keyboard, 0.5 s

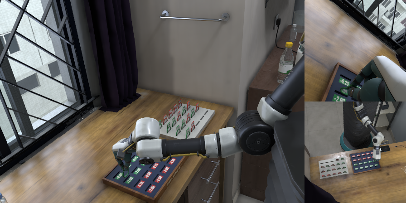R -162 697 769, -5 100 4, -79 -6 61, 0, tips 15 41 125, 16 55 126, 6 44 66, -10 41 59, -22 41 54. Base. Camera 1531, -4 50 87, 100 9 0

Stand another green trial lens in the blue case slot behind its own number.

> a1 f3
